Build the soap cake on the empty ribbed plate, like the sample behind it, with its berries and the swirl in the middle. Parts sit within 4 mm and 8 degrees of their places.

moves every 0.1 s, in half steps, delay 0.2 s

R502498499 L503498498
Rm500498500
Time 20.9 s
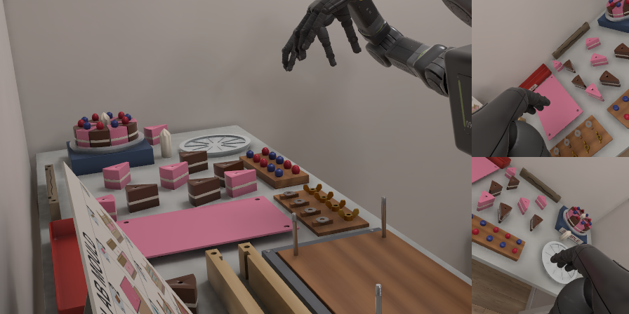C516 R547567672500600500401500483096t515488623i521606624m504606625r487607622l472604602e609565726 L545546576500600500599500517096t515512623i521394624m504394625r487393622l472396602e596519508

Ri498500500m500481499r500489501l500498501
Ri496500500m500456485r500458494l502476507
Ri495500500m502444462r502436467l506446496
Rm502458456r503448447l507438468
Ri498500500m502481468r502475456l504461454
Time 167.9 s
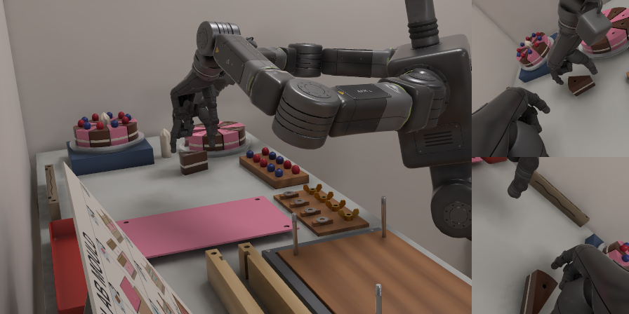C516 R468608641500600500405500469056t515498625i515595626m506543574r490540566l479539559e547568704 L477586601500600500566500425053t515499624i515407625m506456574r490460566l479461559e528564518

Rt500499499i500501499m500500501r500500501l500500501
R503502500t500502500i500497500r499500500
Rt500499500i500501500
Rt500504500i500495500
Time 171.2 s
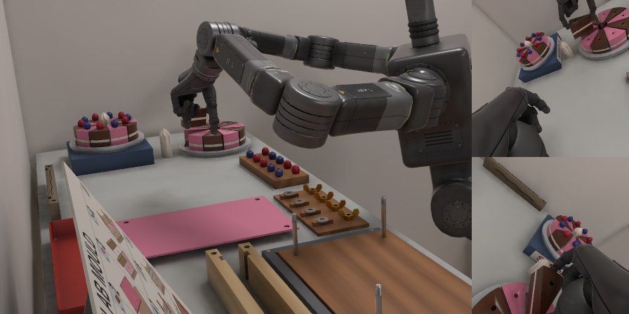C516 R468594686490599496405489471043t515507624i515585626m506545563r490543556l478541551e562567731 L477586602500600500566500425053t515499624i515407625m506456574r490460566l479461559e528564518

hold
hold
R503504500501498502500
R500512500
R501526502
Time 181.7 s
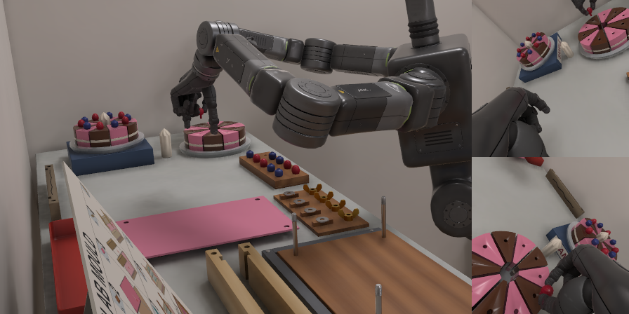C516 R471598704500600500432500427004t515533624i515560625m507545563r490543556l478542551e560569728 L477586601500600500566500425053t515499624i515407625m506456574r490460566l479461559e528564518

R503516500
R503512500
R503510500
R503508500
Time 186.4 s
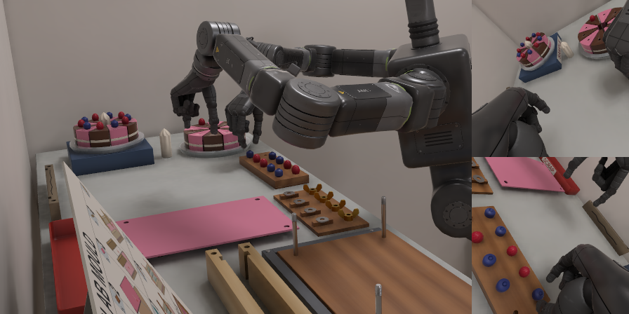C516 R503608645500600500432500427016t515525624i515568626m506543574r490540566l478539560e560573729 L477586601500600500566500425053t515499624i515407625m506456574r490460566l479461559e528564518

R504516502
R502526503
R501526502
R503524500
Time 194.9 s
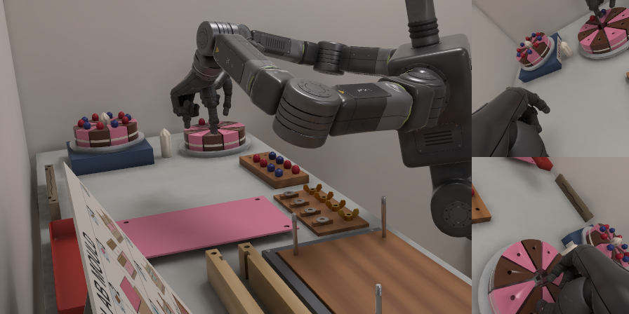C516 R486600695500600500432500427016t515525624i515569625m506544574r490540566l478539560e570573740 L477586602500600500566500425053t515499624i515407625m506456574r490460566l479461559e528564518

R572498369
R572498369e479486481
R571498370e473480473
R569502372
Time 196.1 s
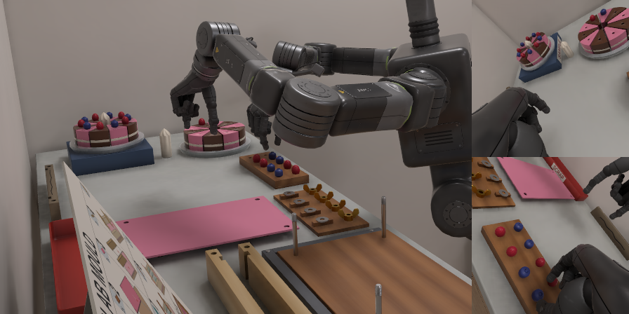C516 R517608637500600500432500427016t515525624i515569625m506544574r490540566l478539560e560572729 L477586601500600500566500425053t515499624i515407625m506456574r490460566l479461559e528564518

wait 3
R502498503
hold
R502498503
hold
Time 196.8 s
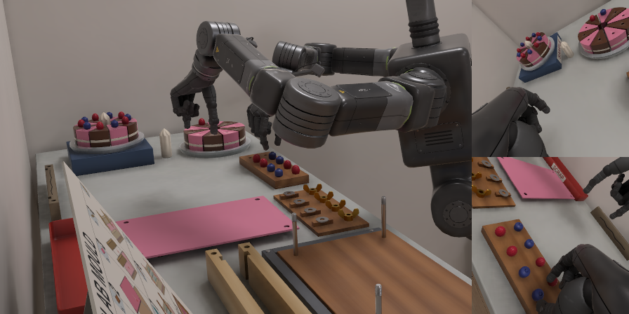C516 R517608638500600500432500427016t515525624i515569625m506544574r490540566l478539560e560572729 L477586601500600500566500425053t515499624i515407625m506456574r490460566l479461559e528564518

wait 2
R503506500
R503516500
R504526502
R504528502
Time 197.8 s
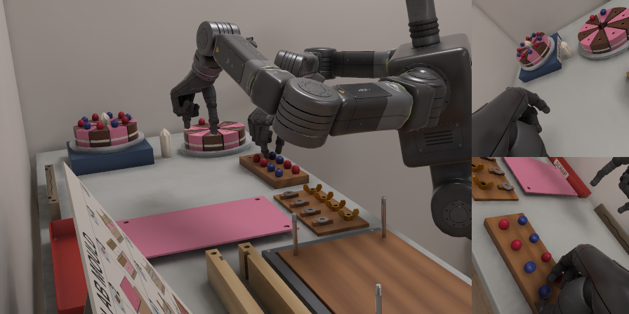C516 R517614638500600500432500426016t515525624i515569625m506544574r490540566l478539560e560575730 L477586601500600500566500425053t515499624i515407625m506456574r490460566l479461559e528564518

hold
Rt500503500i500497500
Rt500505500i500495500
Rt500505500i500495500
Rt500505500i500495500
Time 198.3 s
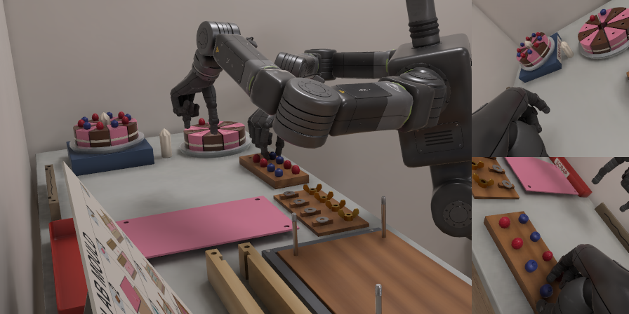C516 R517615638500600500432500427016t515525624i515568625m506544574r490540566l478539560e560576730 L477586601500600500566500425053t515499624i515407625m506456574r490460566l479461559e528564518

Rt500504500i500495500
Rt500504500i500495500
Rt500501500i500498500
R503498500t501505498i501495498m500500499r500500499l500500499
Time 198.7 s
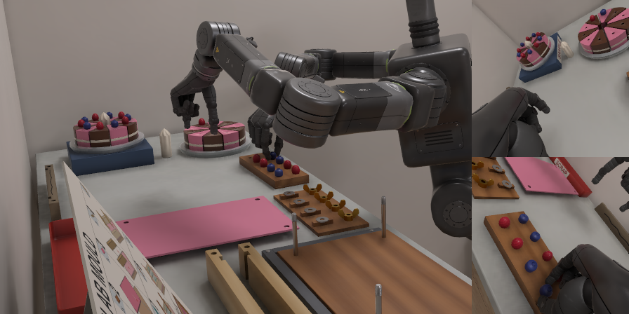C516 R517615638500600500432500427007t515531625i515562626m506544574r490540566l478539560e560576730 L477586601500600500566500425053t515499624i515407625m506456574r490460566l479461559e528564518

Rt501509497i502491497m500500497r500500497l501500497
Rt501512496i502489496
Rm500500497r500500497
Rm500500497r500500497l501500497
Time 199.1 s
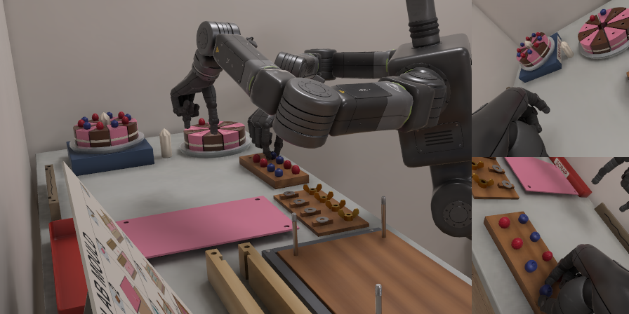C516 R517615638500600500432500427006t515532624i516561625m506544574r490540565l479539559e560576730 L477586601500600500566500425053t515499624i515407625m506456574r490460566l479461559e528564518

Rm500500497
Rm500500497r500500497
Rm500500497r500500497l500500498
hold
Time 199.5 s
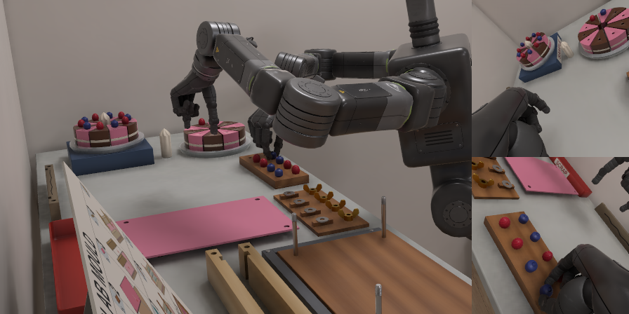C516 R517615638500600500432500427005t515533624i516560625m506544569r490540561l479539555e560576730 L477586601500600500566500425053t515499624i515407625m506456574r490460566l479461559e528564518

R501490502t502511497m500500497r500501498l500501498
R501480502e500482503
R494454512500502500500m500500497r499501499
R480428527500506500500
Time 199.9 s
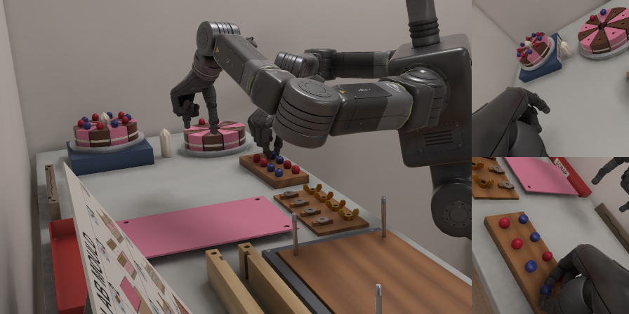C516 R517614638500600500432500427005t515533624i516560625m506544566r491540558l479540553e560576730 L477586601500600500566500425053t515499624i515407625m506456574r490460566l479461559e528564518

R458414554500512500500m500501498r499501499l500501499
R432428580500520500500
R415456603500526500500
R406480612500528500500r500501499l500501499
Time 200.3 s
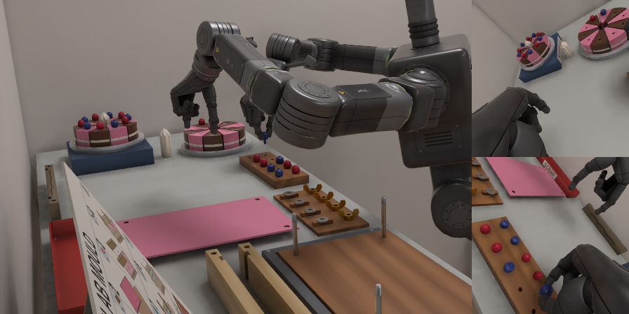C516 R511601644500600500428500430005t515532624i516560625m506545563r490541557l479541552e561569731 L477586601500600500566500425053t515499624i515407625m506456574r490460566l479461559e528564518

R406494615500530500500e512502513
R403498614501530502500e508498507
R403498614501530502500e499496498
R405498613501528502500e494498492
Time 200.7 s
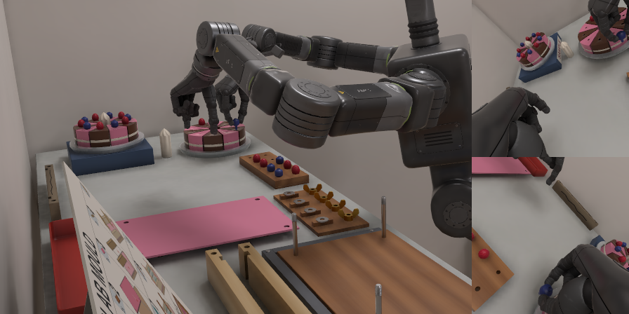C516 R493598665501600500417501445005t515532624i516560625m506545563r490542556l478542551e565568734 L477586602500600500566500425053t515499624i515407625m506456574r490460566l479461559e528564518

R408500611501528502500
R413498604501526502500
R430498584501522502500
R454498556501514502500
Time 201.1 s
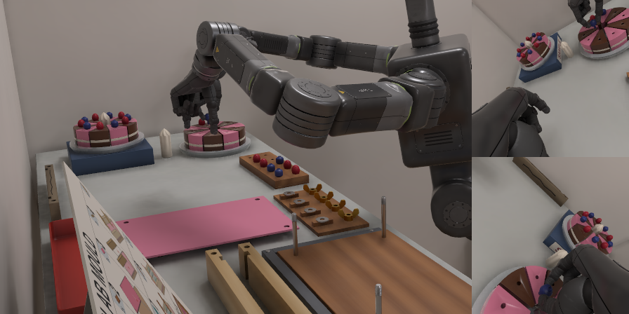C516 R474598687501600500408501461005t515532624i516560625m506545563r490542556l478542551e564567733 L477586601500600500566500425053t515499624i515407625m506456574r490460566l479461559e528564518

R477498527501508502500
hold
hold
hold
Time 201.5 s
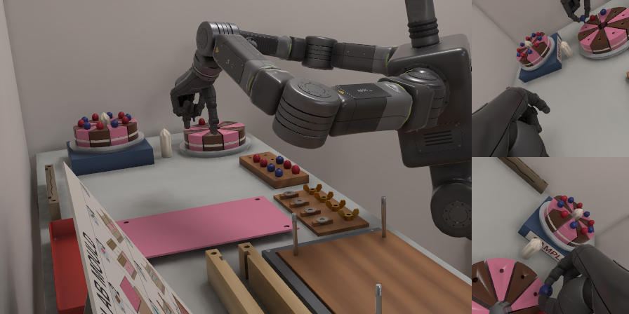C516 R466598696501600500405501470005t515532624i516560625m506545563r490542556l478542551e560567729 L477586601500600500566500425053t515499624i515407625m506456574r490460566l479461559e528564518

hold
R501506502
R498514501
R500520500
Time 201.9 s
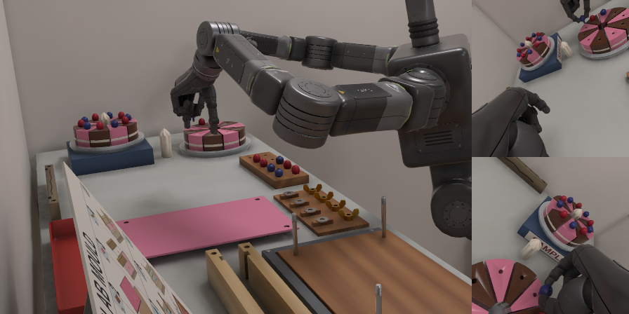C516 R466598696500600500405500470005t515532624i516560625m506545563r490542556l478542551e560567729 L477586601500600500566500425053t515499624i515407625m506456574r490460566l479461559e528564518

R502518499
R503514500
R502510503
R504508502
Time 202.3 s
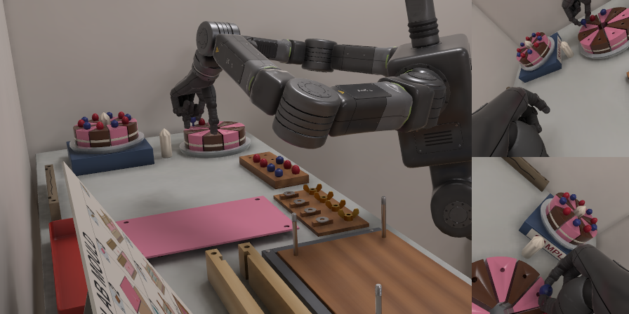C516 R465602696500600500405500470005t515532624i516560625m506545563r490542556l478542551e560569729 L477586601500600500566500425053t515499624i515407625m506456574r490460566l479461559e528564518

R503508500
hold
hold
hold
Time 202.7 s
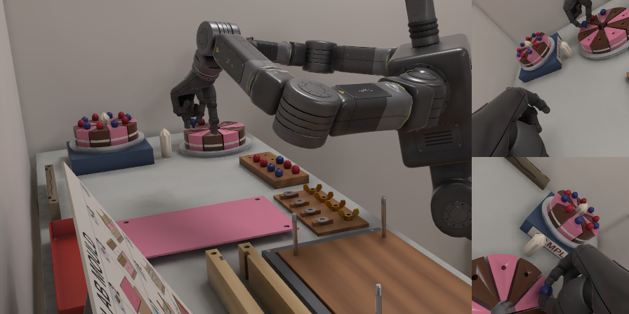C516 R465604696500600500405500470005t515532624i516560625m506545563r490542556l478542551e560570729 L477586601500600500566500425053t515499624i515407625m506456574r490460566l479461559e528564518

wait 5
R504502499
R504506499
R503508500
R501504502t502508498i501492498r500501500
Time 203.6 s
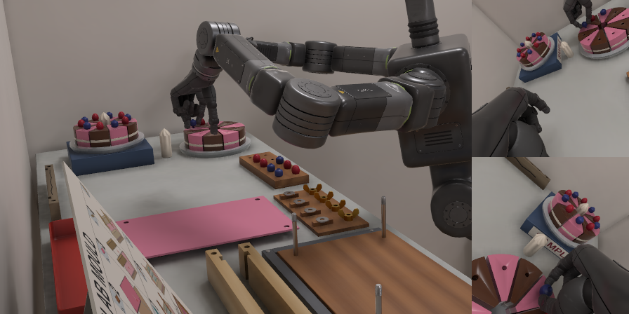C516 R465604696500600500405500470005t515532624i516560625m506545563r490542556l478542551e560571729 L477586601500600500566500425053t515499624i515407625m506456574r490460566l479461559e528564518

Rt501503499i500497499
R503498500t500499500i500501500r500499500
Rt500499500i500501500r500499500
Rt500498500i500502500
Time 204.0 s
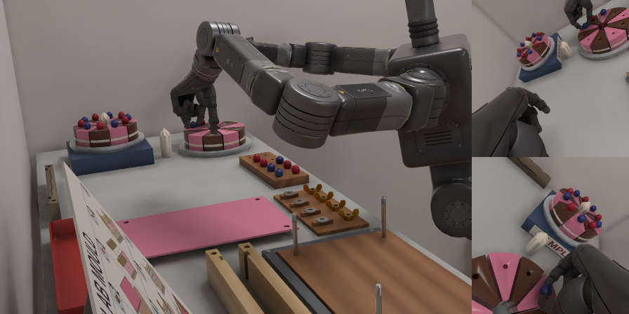C516 R465605696500600500405500470006t516532624i516561625m506545563r490543556l478542551e560571730 L477586601500600500566500425053t515499624i515407625m506456574r490460566l479461559e528564518

Rt500498500i500502500
Rt500496500i500504500
Ri500504500m500500502r500499502l500499501
Rm500498506r500499504l501497503
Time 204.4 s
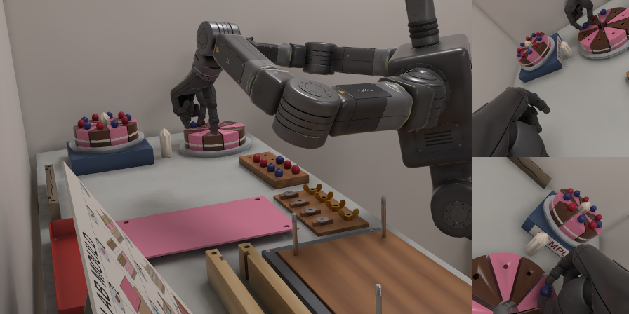C516 R465605696500600500405500470010t515529624i516563625m506545563r490542556l478542551e560571730 L477586601500600500566500425053t515499624i515407625m506456574r490460566l479461559e528564518

Rm500500506l500499504
Rt500499500i499501500m500499504r500500506l500499503
Rm500500502r500500505l500501504
Rm500500502l501499505
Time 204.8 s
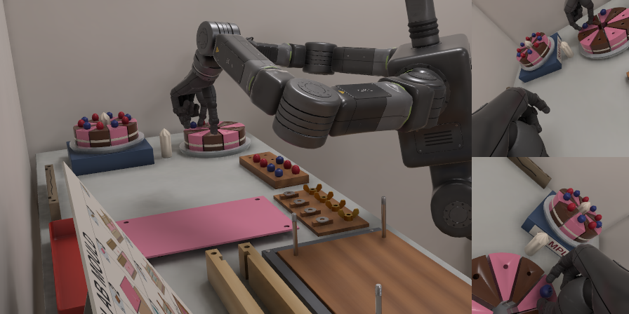C516 R465605696500600500405500470014t515527624i516567625m506544569r490541560l478540554e560571730 L477586601500600500566500425053t515499624i515407625m506456574r490460566l479461559e528564518

Rm500500502r500500502
Rm500500502r500500502
R508488497500498500500m500500502
R513478488500494500500m500500502
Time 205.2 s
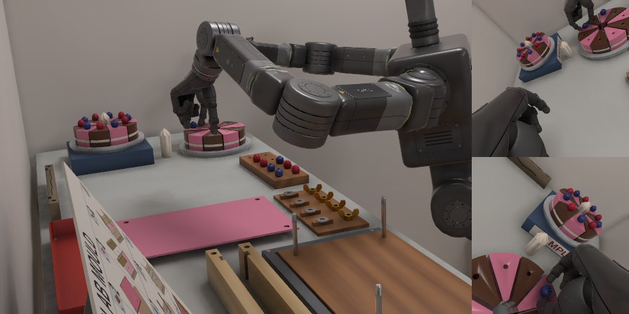C516 R465605696500600500405500470015t515526624i515568625m507544571r490540565l479539559e560571730 L477586601500600500566500425053t515499624i515407625m506456574r490460566l479461559e528564518

R527466463498486501500m500500502e506482505
R545464437498478501500t500499500i500501500
R562472412500468500500m500500502
R572486399500462500500
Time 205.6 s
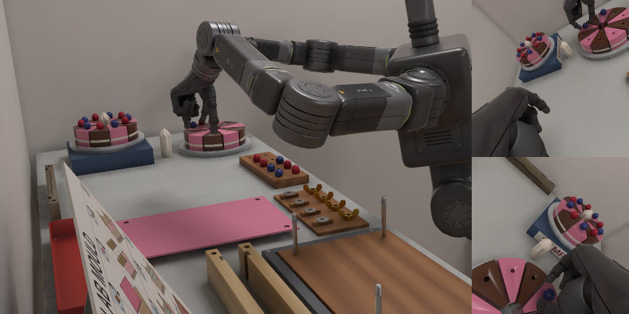C516 R468601691500600500407500464015t515526624i515568625m507544573r490540566l479539559e561570730 L477586602500600500566500425053t515499624i515407625m506456574r490460566l479461559e528564518

R577496388500460500500
R578498387500460500500
R577498388500460500500e488500487
R578500390499458498500e484500482
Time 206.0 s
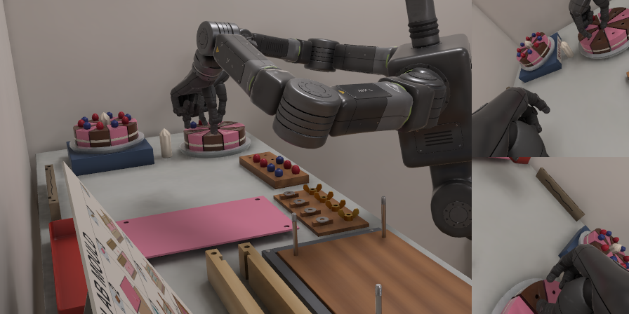C516 R482599672499600500418500443016t515525624i515569625m507544574r490540566l479539559e562569732 L477586601500600500566500425053t515499624i515407625m506456574r490460566l479461559e528564518

R578500390499458498500e478502474
R578504390499460498500e476508468
R573522396500462500500e476516468
R563540411499468498500e477524469
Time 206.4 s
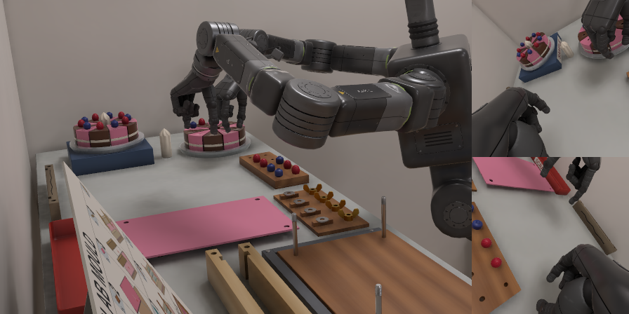C516 R496599650500600501437500423016t515525624i515569625m507544574r490540566l479539559e560570729 L477586601500600500566500425053t515499624i515407625m506456574r490460566l479461559e528564518

R543544441499478498500
R523532468497488500500
R510516487498494501500
hold
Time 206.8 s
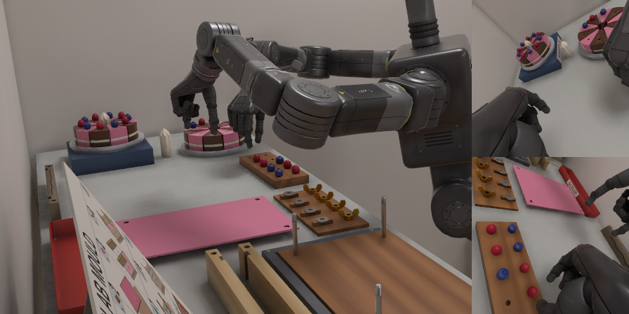C516 R507606635500600500452501412016t515525624i515569625m507544574r490540566l479539559e555573723 L477586601500600500566500425053t515499624i515407625m506456574r490460566l479461559e528564518

R503498500
hold
hold
hold
hold
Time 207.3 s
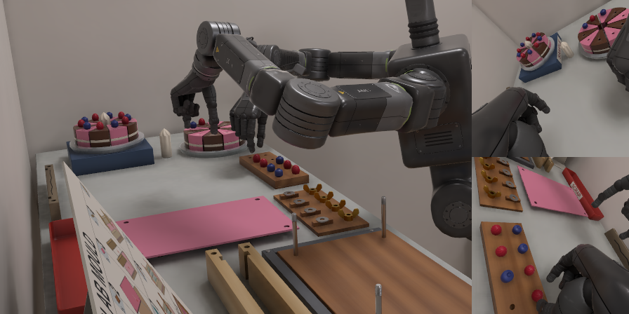C516 R507608634500600500454500411016t515525624i515569625m507544574r490540566l479539559e555575722 L477586601500600500566500425053t515499624i515407625m506456574r490460566l479461559e528564518

R502498503
hold
hold
R501498502
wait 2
R503506500
R503516500
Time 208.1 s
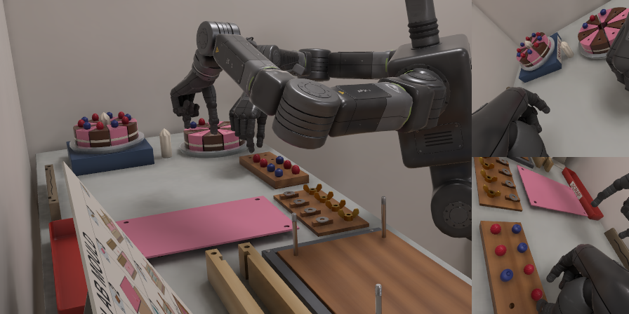C516 R507608634500600500454500411016t515525624i515569625m507544574r490540566l479539559e555575723 L477586601500600500566500425053t515499624i515407625m506456574r490460566l479461559e528564518

R504526502
R504528502
R504524502
R503518500
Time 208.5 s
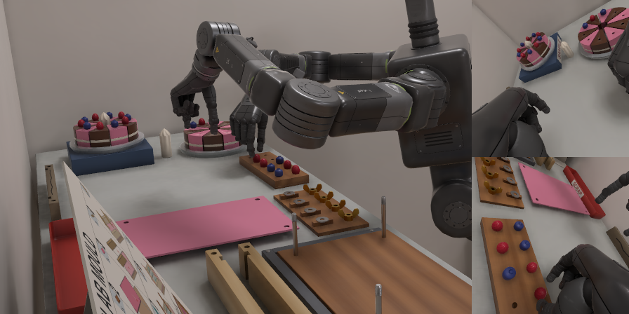C516 R507611634500600500454500411016t515525624i515569625m507544574r490540566l479539559e555577723 L477586601500600500566500425053t515499624i515407625m506456574r490460566l479461559e528564518

hold
hold
hold
Rt500504500i500495500
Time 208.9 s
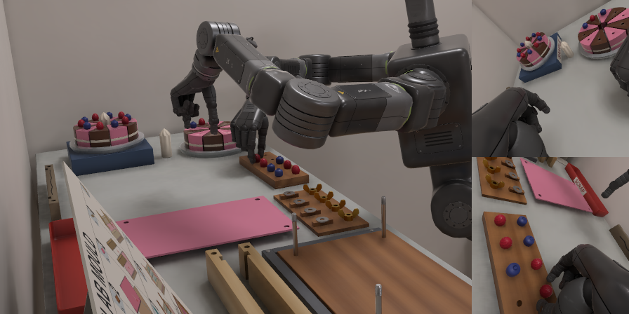C516 R507615634500600500454500411016t515525624i515569625m507544574r490540566l479539559e556579723 L477586601500600500566500425053t515499624i515407625m506456574r490460566l479461559e528564518

hold
Rt500504500i500495500
Rt500504500i501494500
Ri501494500
Rt500503500i501494500
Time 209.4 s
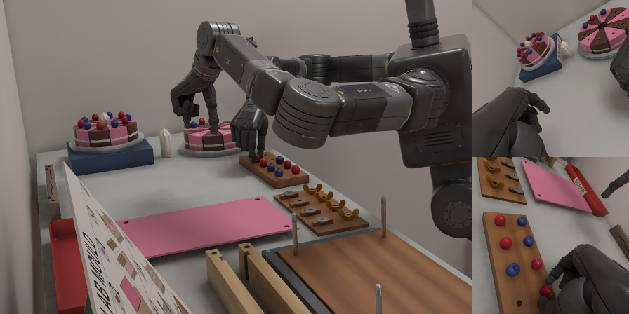C516 R507615634500600500454500411010t515529624i515564626m507544574r490540566l479539559e556579723 L477586601500600500566500425053t515499624i515407625m506456574r490460566l479461559e528564518

Rt500500499i500498499
Rt500505499i500495498m500500499r500500499l500500499
Rt501510497i501491496m500500497r500500497l500500497
Rt501512497i502490497
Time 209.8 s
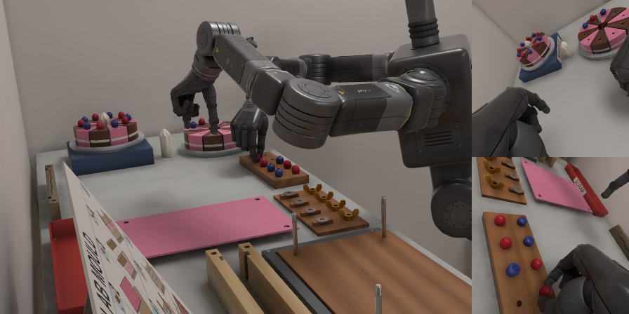C516 R507615634500600500454500411007t515530624i516560626m507544575r490540566l479539559e556579723 L477586601500600500566500425053t515499624i515407625m506456574r490460566l479461559e528564518

Rm500500497r500500497l501500497
Rm500500497r500500497l501501498
Ri501490496m500500497l501501498
Rm500500497r500500497l500500498
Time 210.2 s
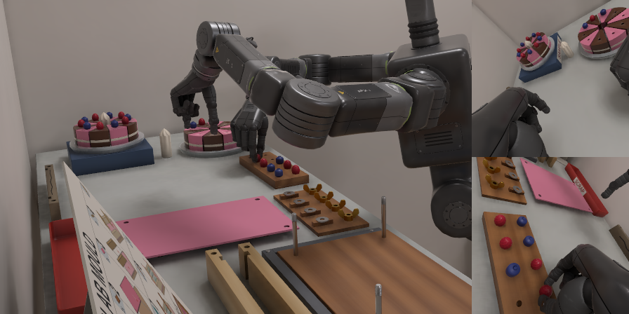C516 R507615634500600500454500411005t515532624i516559625m507544571r490540562l479539556e556579723 L477586601500600500566500425053t515499624i515407625m506456574r490460566l479461559e528564518

Rm500500497l500500498
Ri502490497m500500497r500501497l500500498
R501488502
R501472504m500500497r500501498l500501498
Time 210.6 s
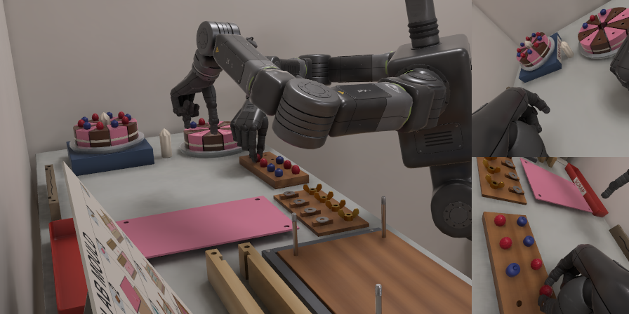C516 R507615634500600500454500411005t515532624i516559625m507544567r490540559l479540554e556579723 L477586601500600500566500425053t515499624i515407625m506456574r490460566l479461559e528564518

R497444520
R494422542m500500497r499501499
R484420579e524462532
R475436608e536474545
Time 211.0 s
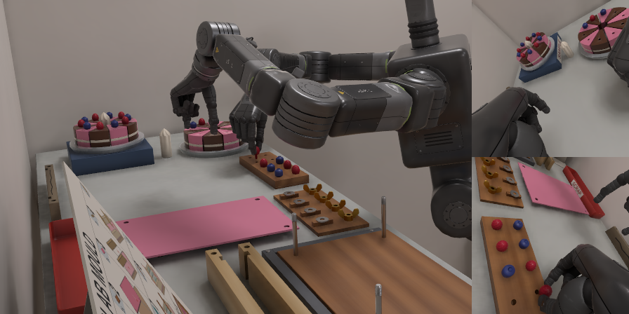C516 R507608636500600500454500411005t515532624i516559625m507544564r491541557l479541552e556577723 L477586601500600500566500425053t515499624i515407625m506456574r490460566l479461559e528564518

R469462630i501490497m500501499r500501499l500501499e539492549
R468486638e539508546
R466496639e538512541
R466498639e532508533
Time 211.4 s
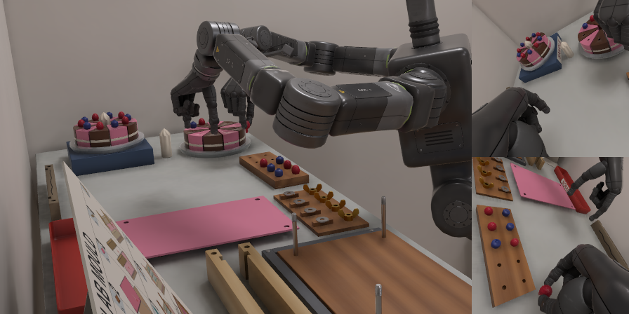C516 R501598657500600500454500411005t515532624i516559625m507545562r490542556l478541551e562572731 L477586601500600500566500425053t515499624i515407625m506456574r490460566l479461559e528564518

R468498638e526504525
R468498638
R470496627
R473500612
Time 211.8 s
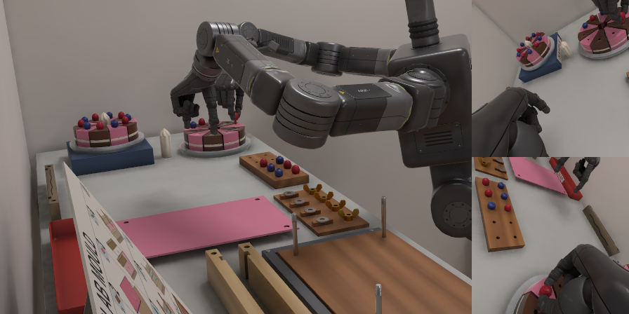C516 R494598683500600500454500411006t515532624i516559625m507545562r490543556l478542551e568574738 L477586601500600500566500425053t515499624i515407625m506456574r490460566l479461559e528564518

R482500580
R492498546
R498496517
hold
